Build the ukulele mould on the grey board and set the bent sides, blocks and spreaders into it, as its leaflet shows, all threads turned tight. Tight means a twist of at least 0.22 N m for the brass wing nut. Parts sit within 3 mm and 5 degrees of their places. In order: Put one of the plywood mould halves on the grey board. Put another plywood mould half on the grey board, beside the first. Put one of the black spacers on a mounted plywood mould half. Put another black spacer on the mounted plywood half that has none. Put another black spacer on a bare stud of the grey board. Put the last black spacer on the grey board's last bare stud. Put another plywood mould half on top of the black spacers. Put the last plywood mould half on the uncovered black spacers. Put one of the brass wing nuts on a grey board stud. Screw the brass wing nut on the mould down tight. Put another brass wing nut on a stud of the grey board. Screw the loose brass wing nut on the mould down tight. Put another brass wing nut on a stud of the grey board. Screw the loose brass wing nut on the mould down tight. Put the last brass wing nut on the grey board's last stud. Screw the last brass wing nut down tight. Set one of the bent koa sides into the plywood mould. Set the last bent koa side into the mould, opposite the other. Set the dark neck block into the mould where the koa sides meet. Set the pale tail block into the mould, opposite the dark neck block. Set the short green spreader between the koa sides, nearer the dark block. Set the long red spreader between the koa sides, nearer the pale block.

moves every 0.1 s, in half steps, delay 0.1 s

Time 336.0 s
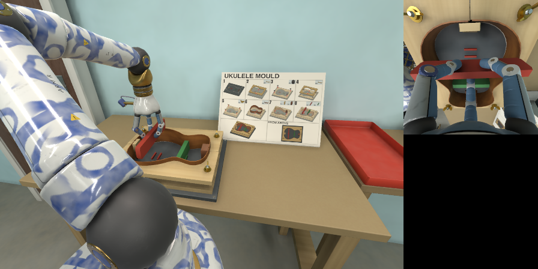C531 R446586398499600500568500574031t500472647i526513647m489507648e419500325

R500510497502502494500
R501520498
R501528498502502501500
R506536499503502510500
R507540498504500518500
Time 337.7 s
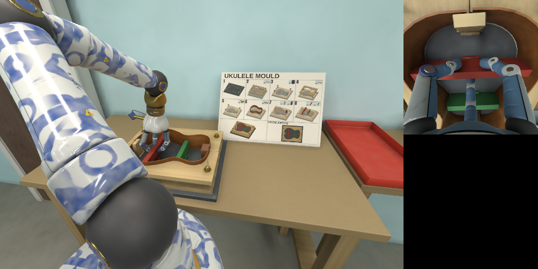C531 R447601397483598505569508572031t500472647i526513647m489507648e424500331

R501504498
R504504498
hold
R503500500500498497500
R500500500498498493500
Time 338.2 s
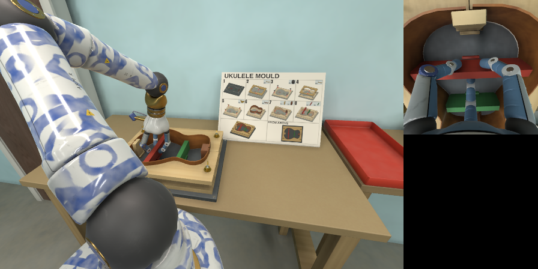C531 R448602397483598505569508572031t500472647i526513647m489507648e424501332

R499502502497500490500
R496504502498500486500
R494504501498500483500
R492504501496500482500
R492504501496500482500
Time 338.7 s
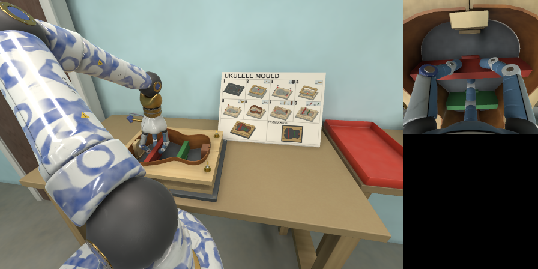C531 R447603397493600503569503573031t500472646i526513647m489507648e420504330

R492504501498500486500
R494502501499500492500
R497500500499500494500
hold
R500500500500500500500
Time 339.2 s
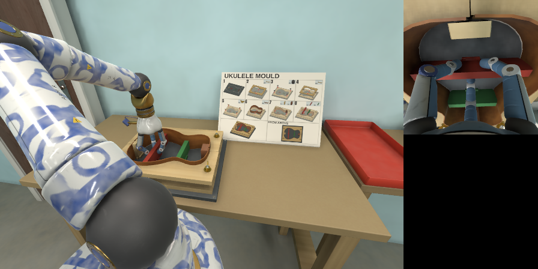C531 R446604398503600501569497573031t500472646i526513647m489507648e414508329

hold
R500500500i498501500m505497498
Rt500501500i499500500m502499499
R497500500t500499500i501500500m499500500
Rt500498500i501501500m499501500
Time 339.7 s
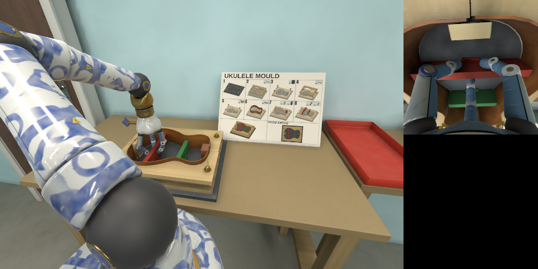C531 R446604398503600501569497573031t500472646i526513647m488507648e414508329

R497500500t500497500i502502500m499501500
R497500500t500497500i503502500m498501500
Rt500494500i505503500m494503499
R499500502t500496500i503503500m489506498
R499498502t500499500i501502500m487507498
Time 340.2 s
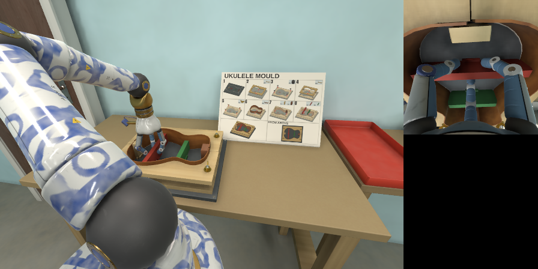C531 R445604398503600501569497573039t500468647i529515647m485509649e414508329

R500490500t500502500i498500500
R500478500t500503500i497499500e500496493
R500458500e503488487
R500442500e506480482
R501444498e509478485
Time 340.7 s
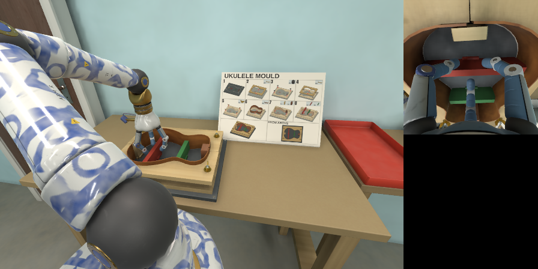C531 R445599398503600501569497573048t500468647i528516647m473516647e414507327

R500456500e506484489
R500476500
hold
hold
hold
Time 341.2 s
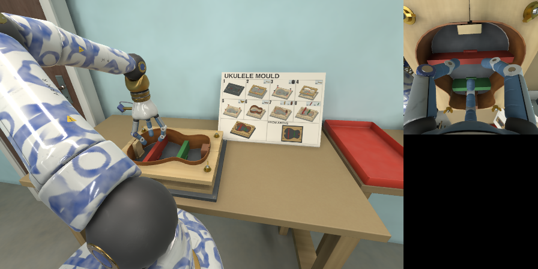C531 R445590398503600501569497573048t500468647i528516647m472516647e416503324

R500488500t500494500i505503500m495503500
R500474497t500489500i510506500m491505500
R499452492t500484500i514508500m486508500
R498434483499500502500t500484500i514508500m486508500
R493426470498500503500e515468458
R492424458498500503500e512466449
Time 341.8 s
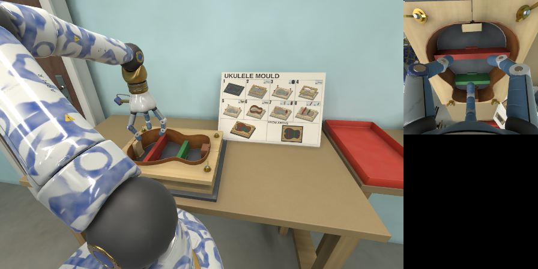C531 R445581396503600501569497573076t500453647i540523647m460523647e418498320

R489428451498500503500
R489436451498500503500
R492452461
R495468474499500502500
R497484488
